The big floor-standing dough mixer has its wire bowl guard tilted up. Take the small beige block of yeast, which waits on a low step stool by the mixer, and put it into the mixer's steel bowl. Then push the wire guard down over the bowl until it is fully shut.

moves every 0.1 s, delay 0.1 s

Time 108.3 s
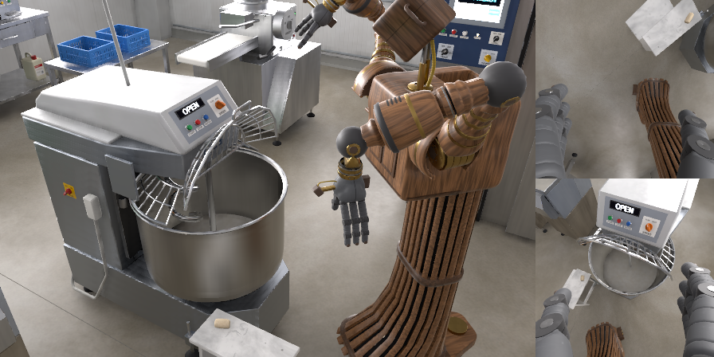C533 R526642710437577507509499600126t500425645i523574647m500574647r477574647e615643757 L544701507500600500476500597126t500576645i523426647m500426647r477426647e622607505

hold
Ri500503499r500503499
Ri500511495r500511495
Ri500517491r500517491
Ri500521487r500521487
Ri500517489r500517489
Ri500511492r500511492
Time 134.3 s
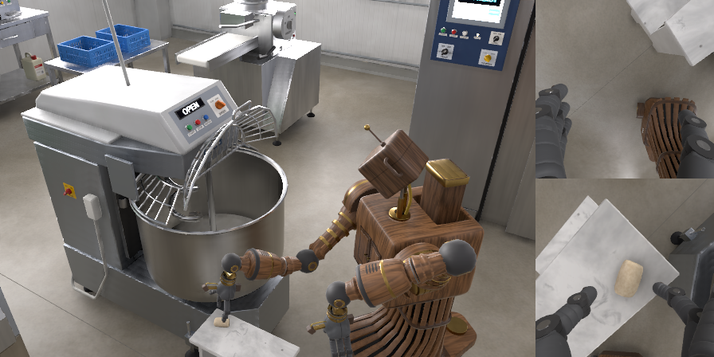C533 R445881596479597489473505596067t500457645i523602629m500542647r477602629e532851635 L544826507500600500476500597126t500576645i523426647m500426647r477426647e622732505

R498515499505514498500
R499519499504510499500
R499520499
R499519500
R500517500
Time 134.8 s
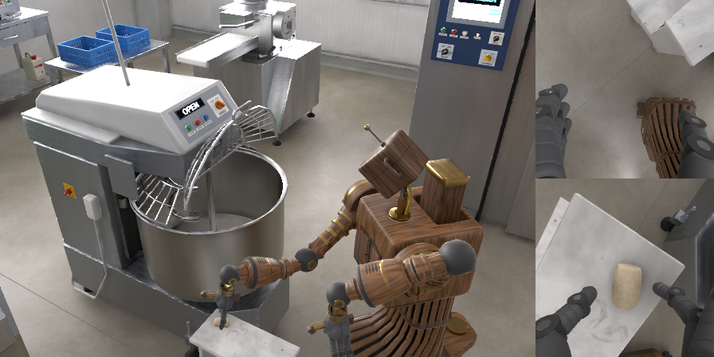C533 R444891596481598498490500600067t500457645i523602629m500542647r477602629e531848633 L544826507500600500476500597126t500576645i523426647m500426647r477426647e622732505

R500511500
hold
R500500500
hold
Rt500501500m500498500
Rt500510500m500490500
Rt500512500m500488500
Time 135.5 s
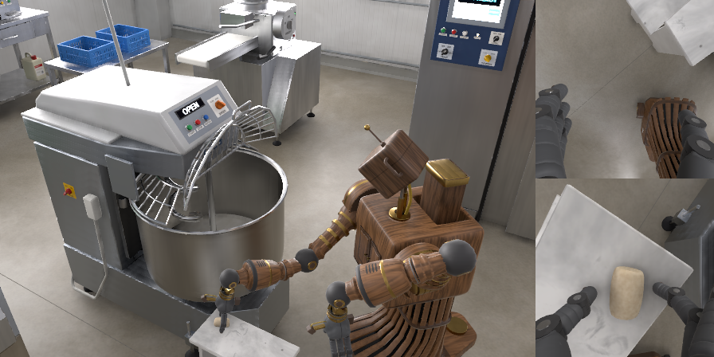C533 R444895596481598498490500599066t500457645i523602629m500541647r477602629e532849633 L544826507500600500476500597126t500576645i523426647m500426647r477426647e622732505

Rt500512500m500488500
Rt500512500m500488500
Rt500505499m500492499r500499501
Rm500498500r500500499
Rt500504499m500496499r500499500
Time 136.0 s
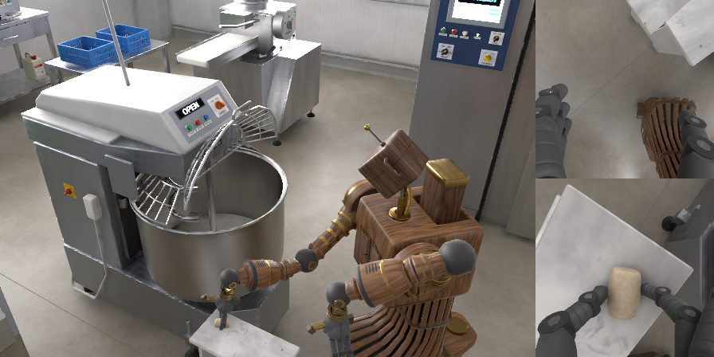C533 R444895596481598498490500599036t500471645i523602629m500525647r477602629e532849633 L544826507500600500476500597126t500576645i523426647m500426647r477426647e622732505

Rt500511497i500498502m500485495r500497502
Rt500519495i500495504m500473490r500496503
Rt500523492i500493506m500467485r500495504
Rt500520493i500493505m500470487r500494505
Rt500518494i500494505m500473489r500494505
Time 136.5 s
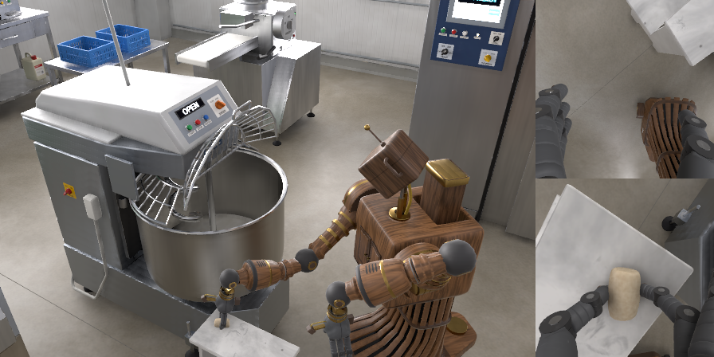C533 R444895596481598498490500599031t500474645i523597634m500523646r477597633e532849633 L544826507500600500476500597126t500576645i523426647m500426647r477426647e622732505

Rt500516495i500493505m500476491r500493504
Rt500514496i500493504m500478492r500493504
Rt500513496i500495503m500480493r500493504
Rt500512496i500495503r500495503
Rt500512497i500493504m500481494r500496503
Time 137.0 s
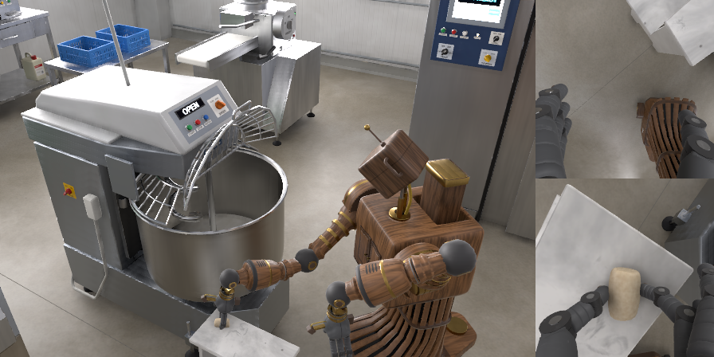C533 R444895596481598498490500599031t500474645i523588640m500523646r477587639e532849633 L544826507500600500476500597126t500576645i523426647m500426647r477426647e622732505

R500498500i500494503r500496503
Rm500482494r500495503
Rt500512497i500497501r500494503
Rt500511497i500497501m500483495r500494503
Ri500497501
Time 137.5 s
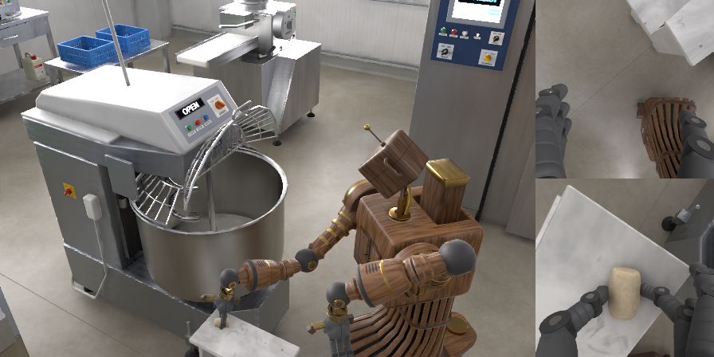C533 R444895596481598498490500599032t500474645i523580644m500523646r477581644e532849633 L544826507500600500476500597126t500576645i523426647m500426647r477426647e622732505

Rt500507498i500499501m500489497r500499501
Rt500502499i500501500m500497499r500502499
Rt500499500i500502499m500501500
Rt500498500m500502500
Rt500497500m500502500
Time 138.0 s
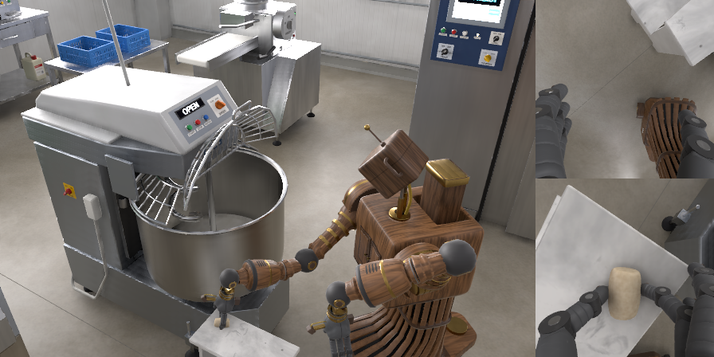C533 R444895596481598498490500599035t500472645i523580644m500526647r477580644e532849633 L544826507500600500476500597126t500576645i523426647m500426647r477426647e622732505

Rt500498500
R500500500
R500502500
R501503500i500510495m500501500r500510494
Ri500516491r500516491
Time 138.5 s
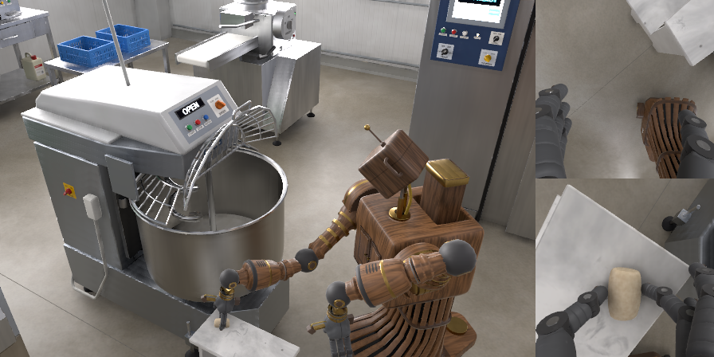C533 R444896595481598498490500599039t500470645i523581644m500527647r477581644e532849633 L544826507500600500476500597126t500576645i523426647m500426647r477426647e622732505

R500500500i500515490r500516490
Ri500510492r500512492
Ri500507494
Rt500505500i500508493m500495500r500506494
Rt500505499i500506494m500492498r500505496
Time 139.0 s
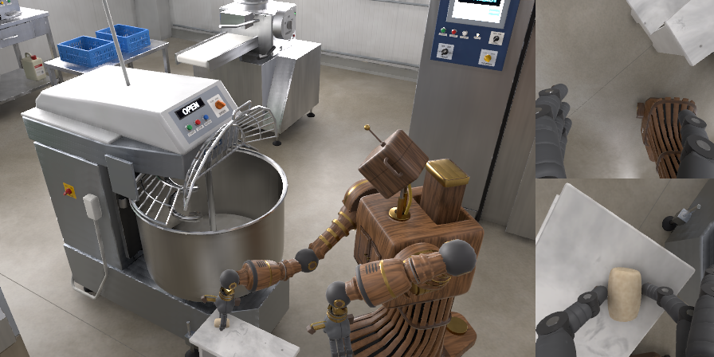C533 R444896595481598498490500599039t500470645i523597634m500528647r477598633e532849633 L544826507500600500476500597126t500576645i523426647m500426647r477426647e622732505

Rt500501500i500505496m500499500r500504496
Rt500505499i500503497m500492498
Rt500513496i500501499m500480493r500500499
Rt500521493i500497503m500469487r500497502
Ri500495504m500471488r500495504
Rt500519494i500494504m500473489r500496503
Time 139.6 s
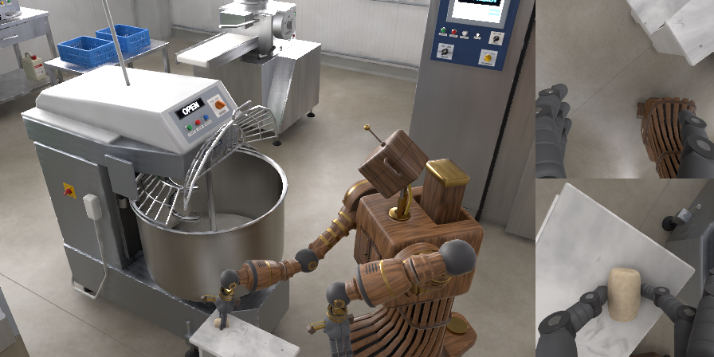C533 R444896595481598498490500599032t500474644i523597634m500523646r477596635e532849633 L544826507500600500476500597126t500576645i523426647m500426647r477426647e622732505

Rt500517495i500494504m500475491r500497502
Rt500515495i500494504m500477491r500498501
Rt500514496i500493504m500478493
R500495500498499500500t500513496i500493504m500480493r500501499
R501482501493497503500t500512496
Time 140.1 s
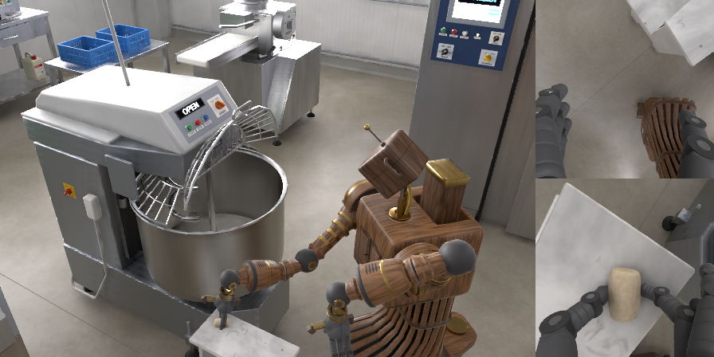C533 R444896595481598498490500599031t500474644i523588640m500523646r477586642e532849633 L544826507500600500476500597126t500576645i523426647m500426647r477426647e622732505

R502470502489494506500i500495503m500481494
R506464504488492507500t500512497i500495502
R510462506488491507500
R515462507488491507500t500511497
R519462509488490507500i500498501m500482494
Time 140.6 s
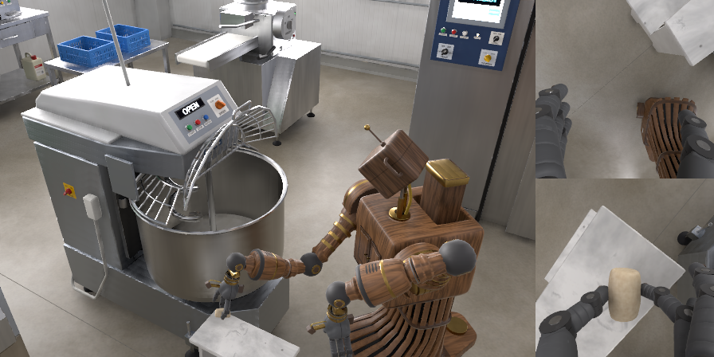C533 R446880597472593477477517596032t500474645i523580644m500524646r477584643e537859637 L544826507500600500476500597126t500576645i523426647m500426647r477426647e622732505

R523462512488490508500
R526462514488490508500
R530463516488490509500
R533464517489491509500
R534466518490491509500
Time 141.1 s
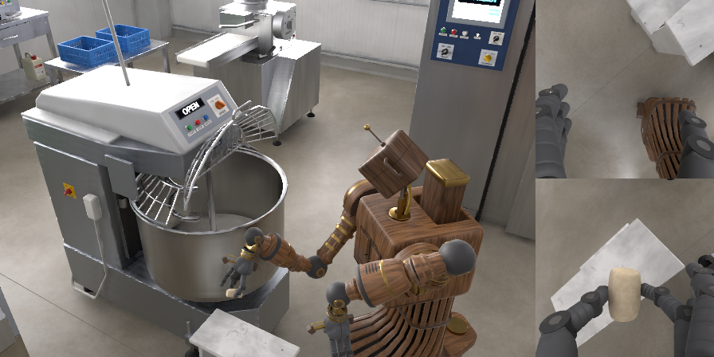C533 R460859603463579451456531584032t500474645i523578645m500524646r477584643e544869645 L544826507500600500476500597126t500576645i523426647m500426647r477426647e622732505

R534467518490491509500
R535468519491491509500
R535468518492491510500
R535467517493491510500
R533465517494491511500
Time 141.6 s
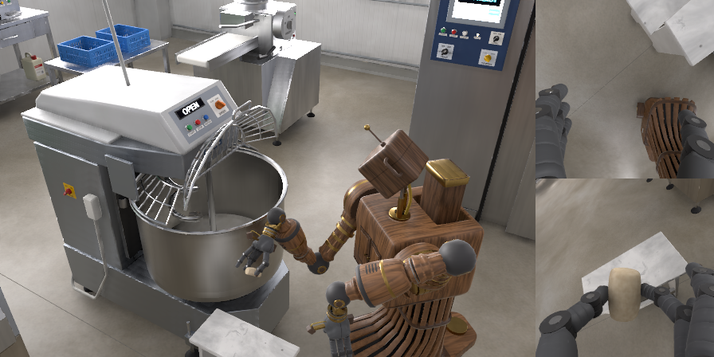C533 R479840612459562433436534570032t500474645i523578645m500524646r477584643e547877661 L544826507500600500476500597126t500576645i523426647m500426647r477426647e622732505

R531463517495490512500
R529462516496490512500
R526460516497491512500
R523458517498492512500
R520459518499493511500
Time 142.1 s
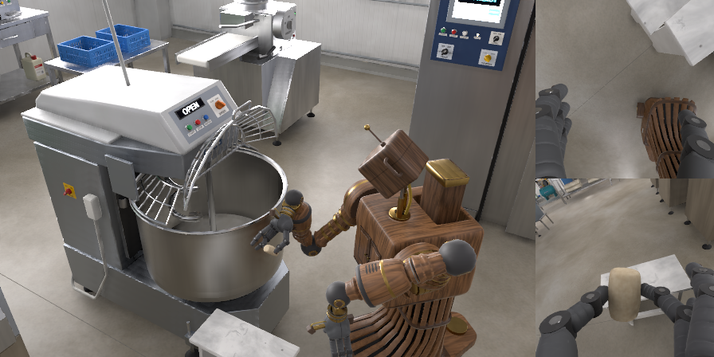C533 R497819621459546422419521555032t500474645i523578645m500524646r477584643e540872689 L544826507500600500476500597126t500576645i523426647m500426647r477426647e622732505

R516462520499494510500
R511466521500496507500
R507470523501498505500
R502475524501500503500
R499481522501501501500
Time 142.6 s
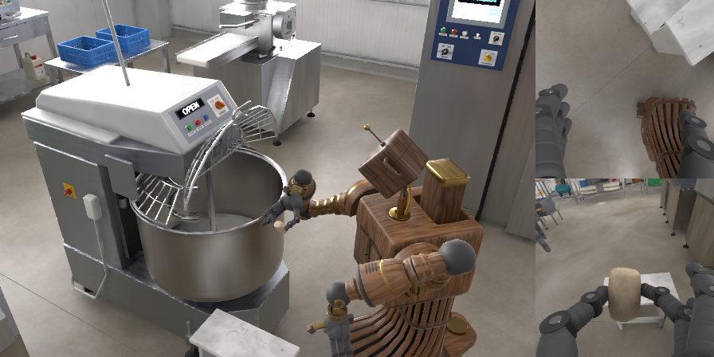C533 R505799632459541419412506548032t500474645i523578645m500524646r477584643e537847727 L544826507500600500476500597126t500576645i523426647m500426647r477426647e622732505

R499489512
R499496503
hold
hold
hold
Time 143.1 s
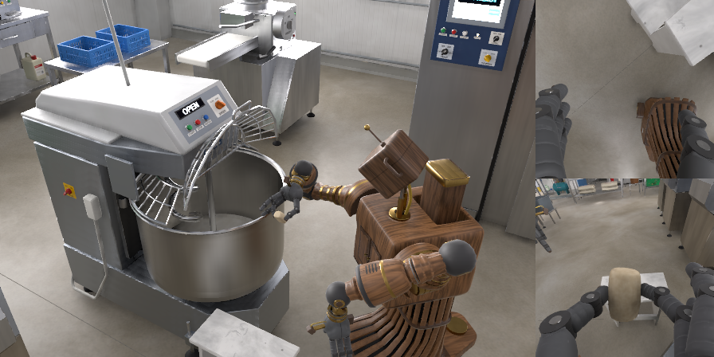C533 R505794638458541419413505548032t500474645i523578645m500524646r477584643e543834741 L544826507500600500476500597126t500576645i523426647m500426647r477426647e622732505

hold
hold
R500500501
R499500502501501500500
R499501503
R498501503
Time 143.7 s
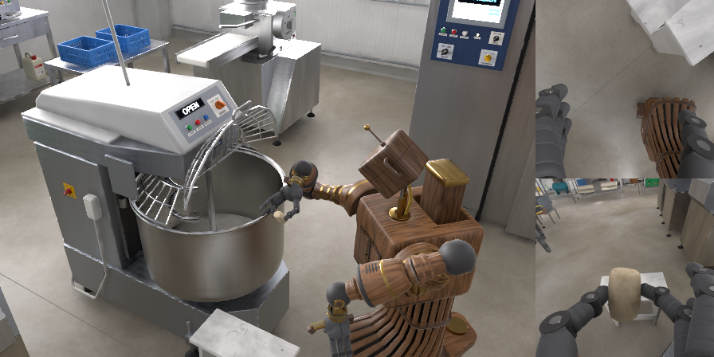C533 R505794639457542420413504549032t500474645i523578645m500524646r477584643e543834741 L544826507500600500476500597126t500576645i523426647m500426647r477426647e622732505

R498501504501501500500
R497501505
R496501506501501499500
R497501508501501499500
R496501508502501499500
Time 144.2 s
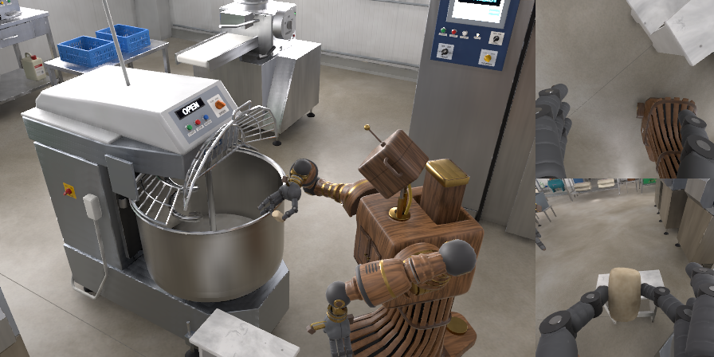C533 R503795641456543421414504550032t500474645i523578645m500524646r477584643e547830746 L544826507500600500476500597126t500576645i523426647m500426647r477426647e622732505

R496502508502502499500
R495502508
R496501510501502500500
R496500510502502499500
R496500509502502499500
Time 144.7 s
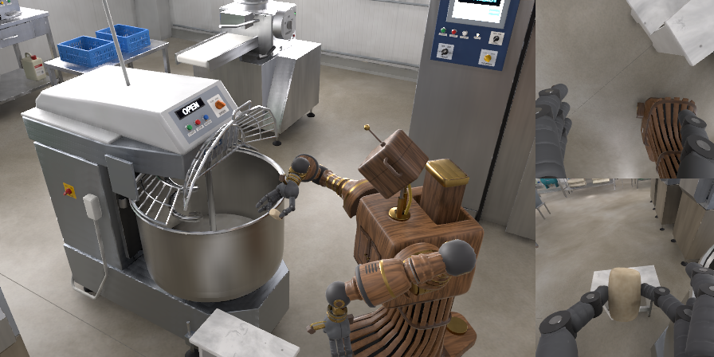C533 R501797646454546424415504553032t500474645i523578645m500524646r477584643e556819755 L544826507500600500476500597126t500576645i523426647m500426647r477426647e622732505

R495501508501502499500
R497500508502501499500
R497499508502501499500e517472508
R495500507501502499500e524460510
R497499505501502500500e521461507
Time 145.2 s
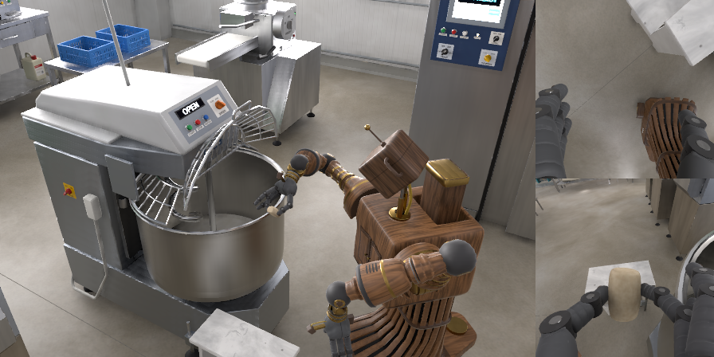C533 R498797651453549427417504556032t500474645i523578645m500524646r477584643e565806760 L544826507500600500476500597126t500576645i523426647m500426647r477426647e622732505

R498498503501502500500e517467503
R496498505501502500500
R495498507501503499500
R495498508501503499500
R496499507e490519499
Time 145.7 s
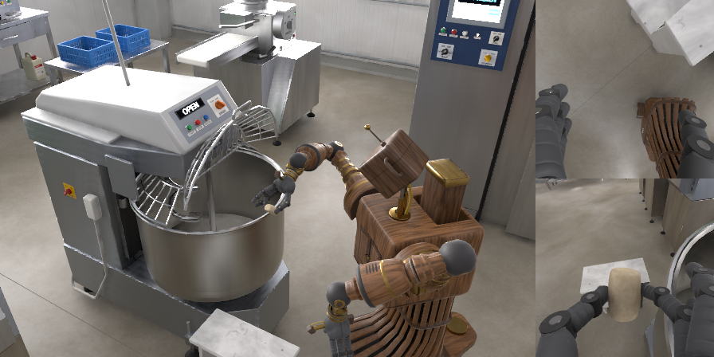C533 R496796654450551430420504560032t500474645i523578645m500524646r477584643e572793762 L544826507500600500476500597126t500576645i523426647m500426647r477426647e622732505

R497498507502502499500e484533496
R496497510502503498500e493512498
R495496512503503498500e510485502
R497496510e506491502
R499496506501502500500e492514498
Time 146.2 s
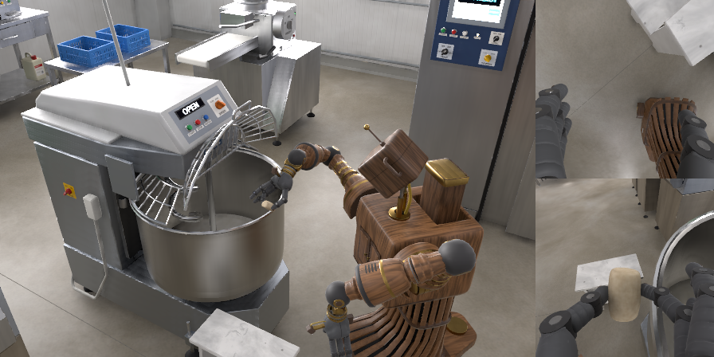C533 R494795659449555434423503563032t500474645i523578645m500524646r477584643e569798761 L544826507500600500476500597126t500576645i523426647m500426647r477426647e622732505

R496497508501503499500e491515498
R494498510502503499500e505492501
R496497509502503499500e517475504
R498496508e516473503
R499496507501501499500e505493501
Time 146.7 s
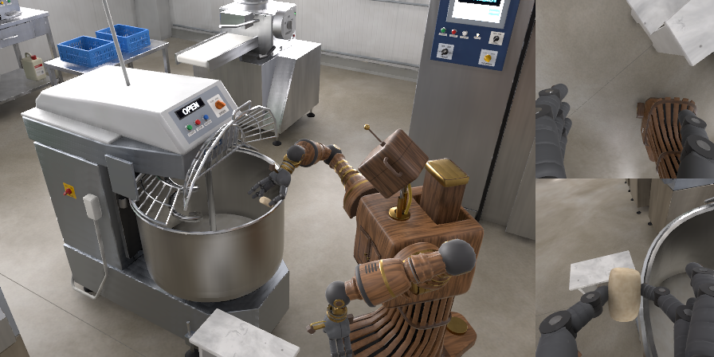C533 R492794664446558438426503567032t500474645i523578645m500524646r477584643e570796762 L544826507500600500476500597126t500576645i523426647m500426647r477426647e622732505

R498496509501502499500e492514499
R497496510501502499500e492512499
R498497507501502499500e504494501
R500497504e511481502
R500498502501501500500e513478501
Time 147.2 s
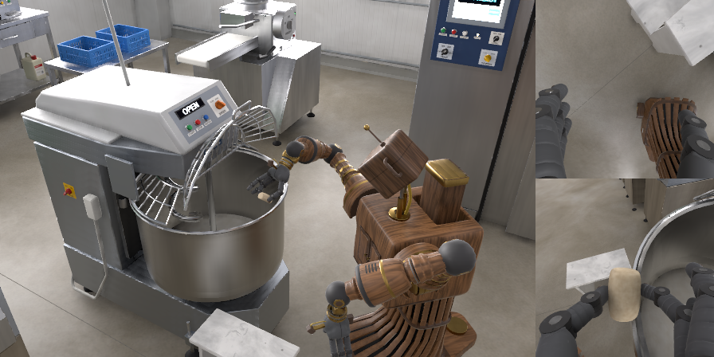C533 R490792668446560441428503569032t500474645i523578645m500524646r477584643e571796762 L544826507500600500476500597126t500576645i523426647m500426647r477426647e622732505

R498498503501501499500e512479500
R498497503501501499500e511481499
R499497503e509484499
R499497503500501500500e507486499
R499497503500501500500e505488499
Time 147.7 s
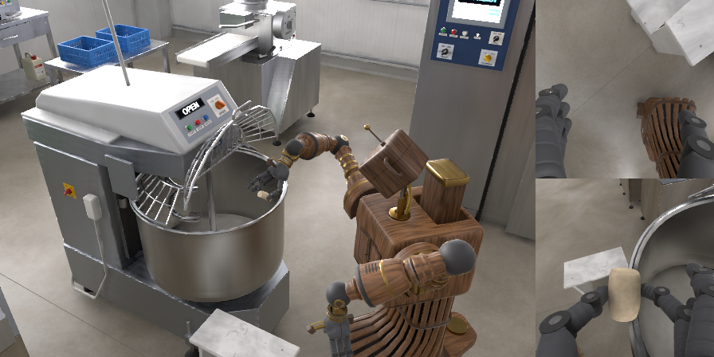C533 R490791670445561443429503571032t500474645i523578645m500524646r477584643e577785762 L544826507500600500476500597126t500576645i523426647m500426647r477426647e622732505

R499497502501501500500e505490499
R499498501e503492499
R500499501
hold
hold
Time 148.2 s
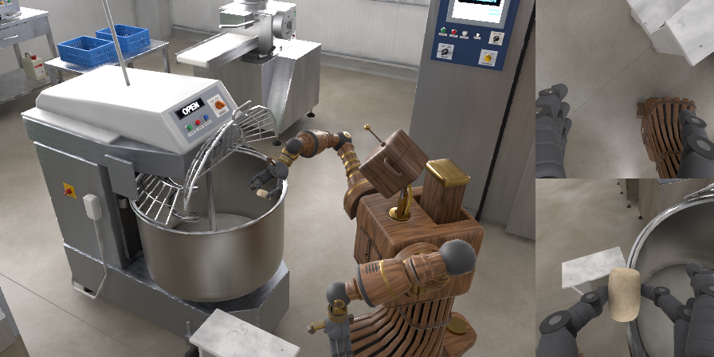C533 R489790671445562444430502572032t500474645i523578645m500524646r477584643e579781761 L544826507500600500476500597126t500576645i523426647m500426647r477426647e622732505

hold
R490509509502503496500
R478519518503505492500
R471525521504506490500
R467529522504507490500
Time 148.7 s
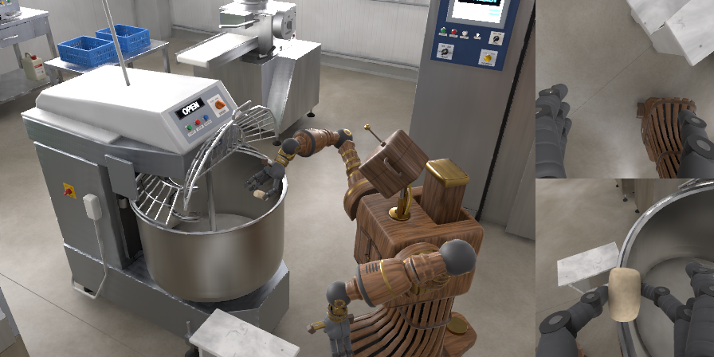C533 R484794675446566448433505574032t500474645i523578645m500524646r477584643e580774759 L544826507500600500476500597126t500576645i523426647m500426647r477426647e622732505

R466532521503507492500
R467535520502506493500
R470537519502506493500
R472539518502506493500
R474541517502506494500
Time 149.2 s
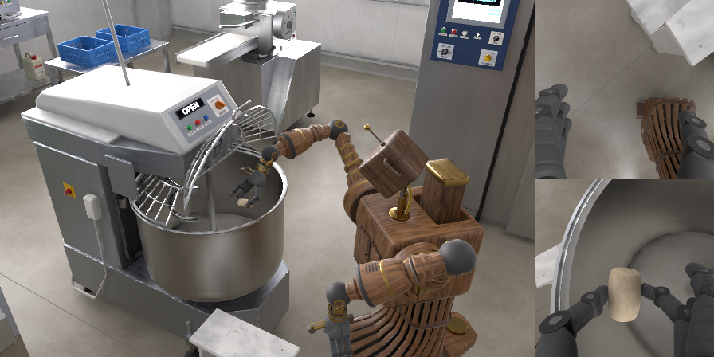C533 R466814687453577457444512582032t500474645i523578645m500524646r477584643e571758749 L544826507500600500476500597126t500576645i523426647m500426647r477426647e622732505

R476543517502506495500
R479544517502506495500
R481544517503506495500
R483545517504506495500
R485546517504506495500
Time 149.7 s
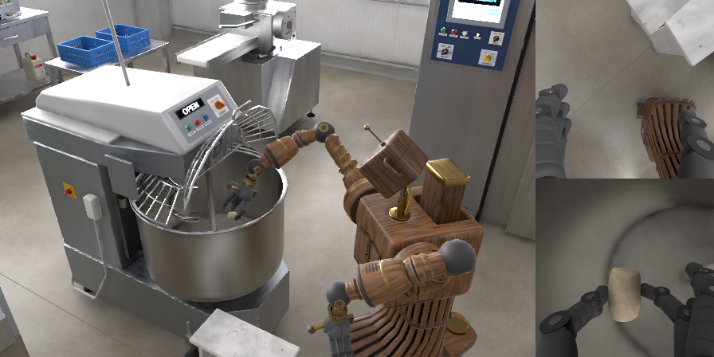C533 R454838697458584465455514588032t500474645i523578645m500524646r477584643e554757740 L544826507500600500476500597126t500576645i523426647m500426647r477426647e622732505

R487547516505505494500
R490548516506505494500
R493548515507505494500
R496549513507505493500
R498549511507504493500
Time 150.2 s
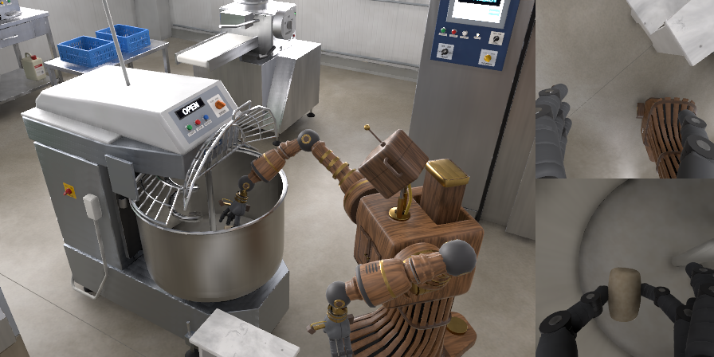C533 R448866707466591477465510593032t500474645i523578645m500524646r477584643e537762729 L544826507500600500476500597126t500576645i523426647m500426647r477426647e622732505

R500548509508503493500
R501543507507502493500
R502538505507502494500
R502532503506502496500
R501525501505501497500
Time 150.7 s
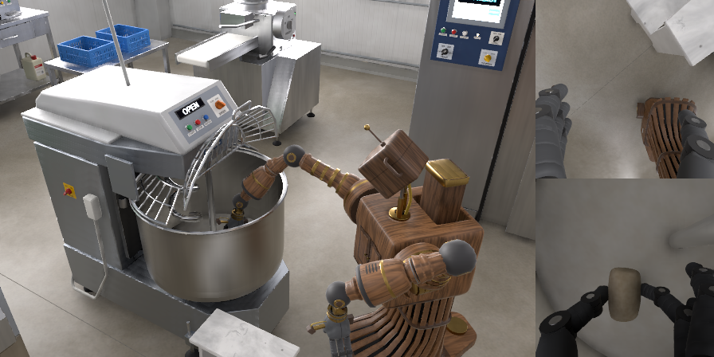C533 R448891712478597491471502596032t500474645i523578645m500524646r477584643e521774715 L544826507500600500476500597126t500576645i523426647m500426647r477426647e622732505

R500514500503500498500
hold
hold
hold
Rm500487496
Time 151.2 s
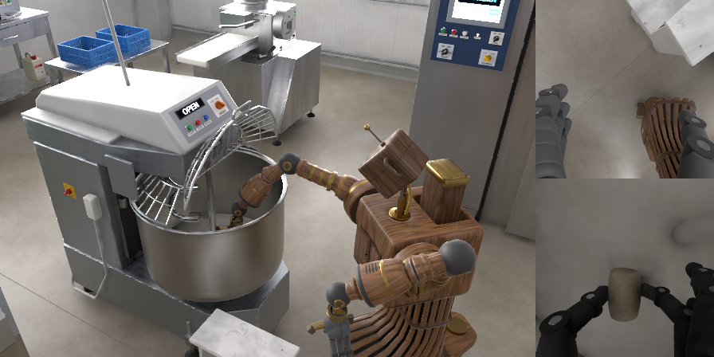C533 R448899712482598496472499596032t500474645i523578645m500524646r477584643e517779711 L544826507500600500476500597126t500576645i523426647m500426647r477426647e622732505

Rt500503501i500499500m500492499
Rt500483506i500498501m500508503r500499500
Rt500463504i500497501m500526505r500494502
Rt500455499i500497501m500538502r500496501
Rt500463496m500536499r500499500
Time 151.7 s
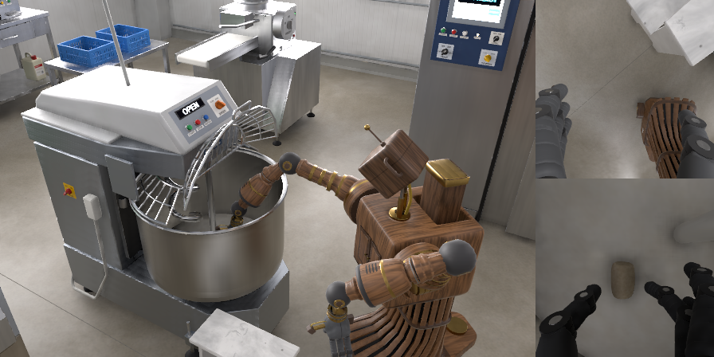C533 R448899712481598496472499596068t500454650i523576646m500539651r477577647e517779711 L544826507500600500476500597126t500576645i523426647m500426647r477426647e622732505

Rt500480495m500527495r500501498
Rt500490496m500516495r500501498
Rt500494497m500508497r500503498
Rt500497499r500502498
R501497500r500504497 L500497500
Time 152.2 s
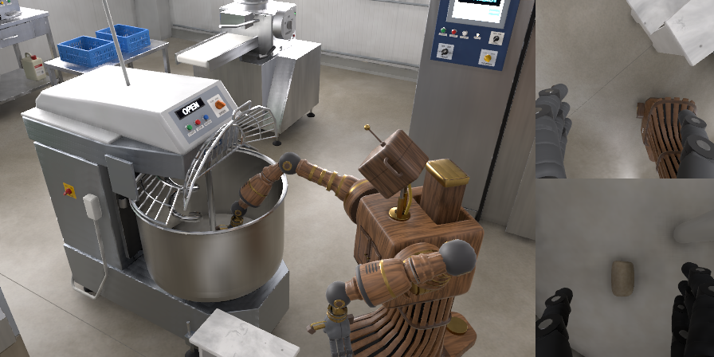C533 R448899712481598496472499596126t500425645i523574646m500573647r477571650e517779711 L544826507500600500476500597126t500576645i523426647m500426647r477426647e622732505

R501492500m500501500r500505497e500492500 L500492500e500492500
R500486500r500505497e499486499 L501486500e500485499
R500481500r500505497e499482499 L501482500e500481499
R500478500r500505497e501479500 L500478500e500479501
R500474500r500505497e502476502 L500473500e501477503
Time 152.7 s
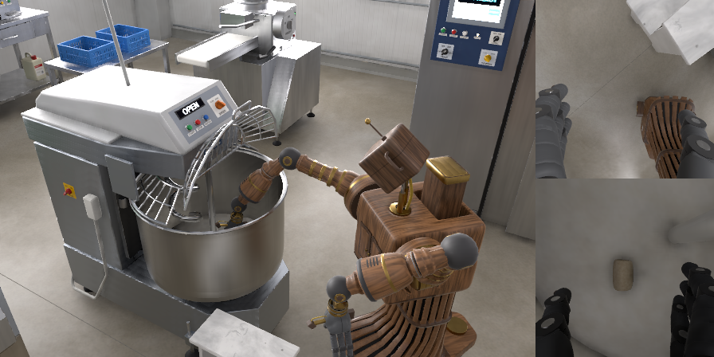C533 R448891712481598496472499596126t500424645i523574646m500574647r477570650e518773711 L544819507500600500476500597126t500576645i523426647m500426647r477426647e622727505

R500475500r500505497e502476501 L500474500e501478502
R501478500r500505497e500479500 L501479500e500480500
R500480500r500505497e500480500 L500481500e500480500
R500480500r500506497e500480500 L500480500e500480500
R500479500e500480500 L500479501e500479500
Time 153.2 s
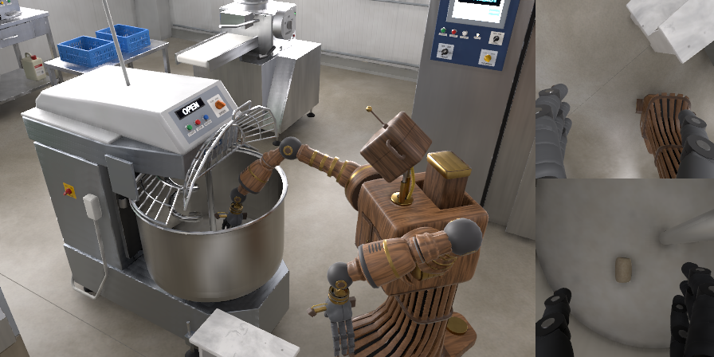C533 R448879712481598496472499596126t500424645i523574646m500574647r477570650e518760712 L544806507500600500476500597126t500576645i523426647m500426647r477426647e622715506

R500480500e500480500 L501480501e500480500
R500480500e500481500 L501480500e500481500
R501481500e500481500 L500481500e500481499
R501480500e500480500 L500481500e499480499
R500479500e500479500 L500479500e500479500
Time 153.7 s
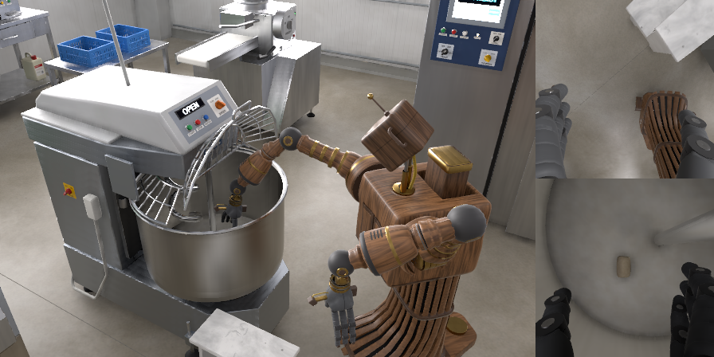C533 R448867712482598496472499596126t500424645i523574646m500574647r477570650e518749712 L544795507500600500476500597126t500576645i523426647m500426647r477426647e622703506

R500479500e500480500 L500479500e500480500
R500481500e500481500 L500481500e500481500
R500481500e500482500 L501481500e500481500
R500480500e500481500 L501480500e500481500
R500480500e500480500 L500480500e500480500
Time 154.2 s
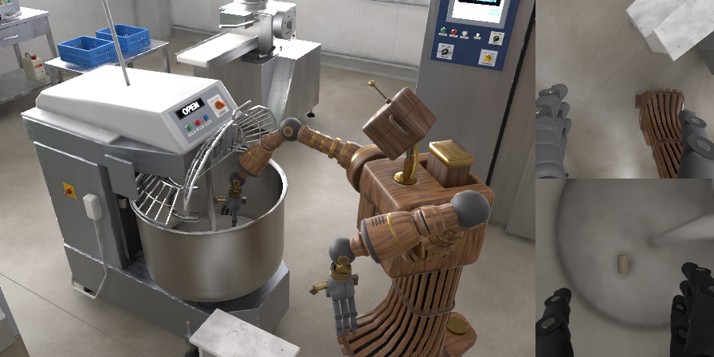C533 R448856712482598496472499596126t500424645i523574646m500574647r477570650e518738712 L544784507500600500476500597126t500576645i523426647m500426647r477426647e622692506

R501482500e499482499 L500482500e499481499
R500485500e498484498 L500485500e498482497
R500490500e498489498 L500490500e498487497
hold
hold
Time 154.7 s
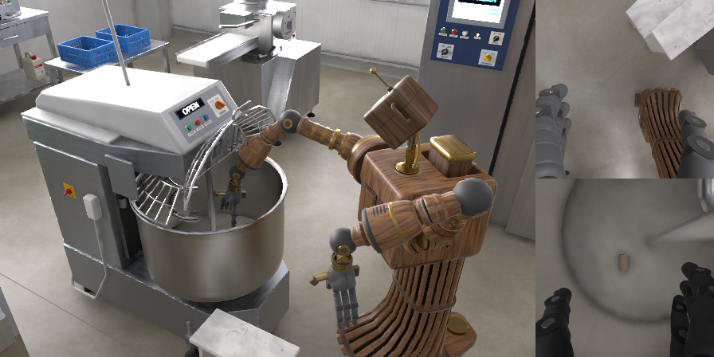C533 R448849712482598496472499596126t500424645i523574646m500574647r477570650e517729711 L544776507500600500476500597126t500576645i523426647m500426647r477426647e622682505

hold
hold
hold
R499482492499495504500t500503499i500496500m500496500r500501496
R499465484497489507500t500505499i500495500m500495500r500499496
R500457480497486509500t500504500i500495500m500495500r500498497
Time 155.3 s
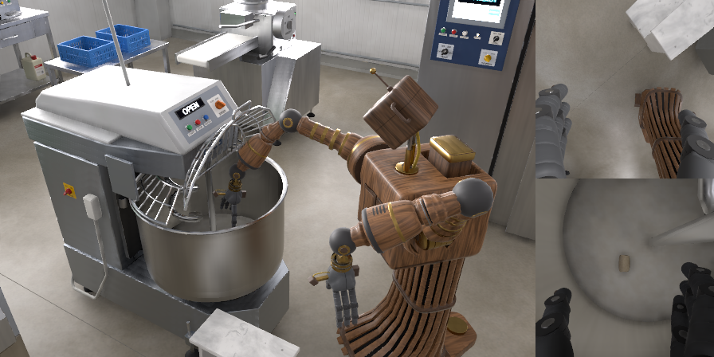C533 R448846710479598495469499595126t500425645i523573647m500573647r477571650e519726712 L543776507500600500476500597126t500576645i523426647m500426647r477426647e622682505

R502456479498485510500t500504500i500495500m500496500
R503455478498484509500t500504500i500495500m500496500r500497499
R504454477498484509500i500495500m500496500
R505454477499484509500t500503500i500496500m500496500r500496500
R507453478500484508500t500503500i500496500m500496500r500496500
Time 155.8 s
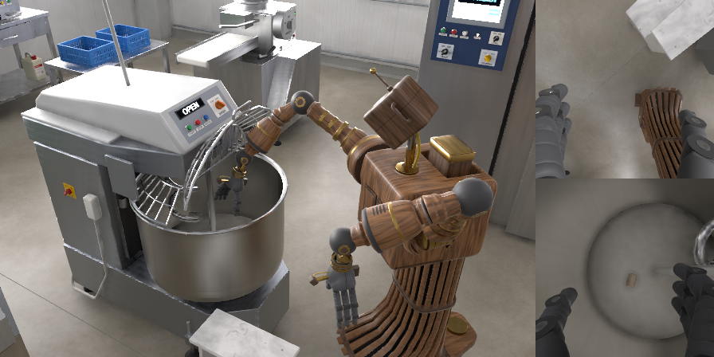C533 R448821698465592483443494582115t500432645i523564647m500565647r477565647e531710720 L544776507500600500476500597126t500576645i523426647m500426647r477426647e622682505

R509453479500485508500t500503500i500496500m500496500r500495500
R510453480500485508500t500503500i500496500m500496500
R512453481502485507500t500503500i500496500m500496500r500496500
R513452482503485507500t500503500i500495500m500496500r500495500
R515452484503486507500t500504500i500495500m500496500
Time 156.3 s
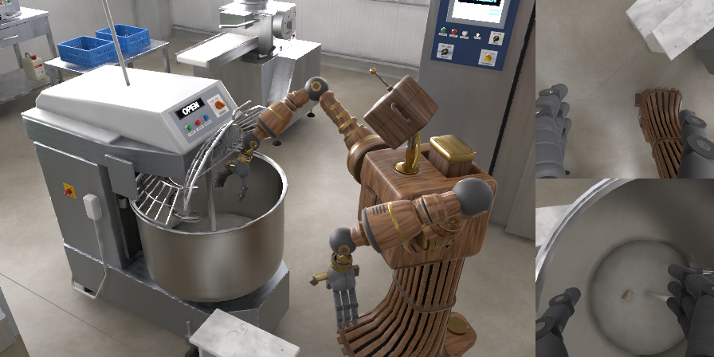C533 R453795686457586473424482562105t500436645i523558647m500559647r477560647e546698725 L544776507500600500476500597126t500576645i523426647m500426647r477426647e622682505

R516452487504486507500i500495500m500496500r500495500
R517451490505486507500t500504500i500495500m500496500r500495500
R517451492505487507500t500504500i500495500m500496500r500495500
R518451494505488506500t500504500i500495500m500496500r500495500
R519452496506489506500t500504500i500495500m500496500r500495500
